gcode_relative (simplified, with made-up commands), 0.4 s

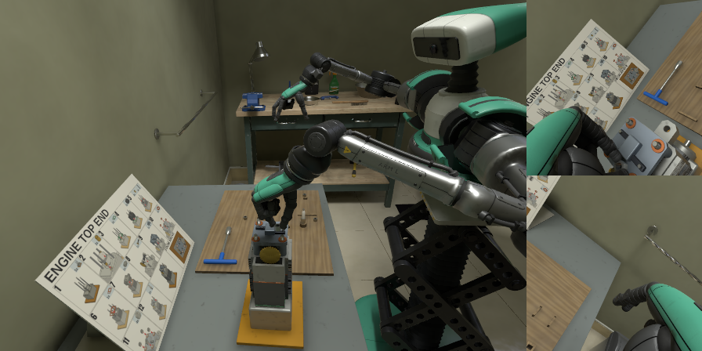R 507 -245 321, 0 1 -100, 98 17 1, 96, tips 15 -13 123, 23 104 125, 6 106 125, -10 40 66, -22 39 59. L 451 379 278, -5 1 -100, -97 22 5, 1, tips 15 -36 124, 16 -59 125, 7 -44 64, -10 -41 58, -22 -41 52. Base. Camera 356 891 646, 21 -87 -44, -98 -21 -4

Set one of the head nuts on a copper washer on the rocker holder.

T2 G91 G1 X-4.1 Y18.3 Z-0.2 A0.0 B0.0 C0.0 S0.0
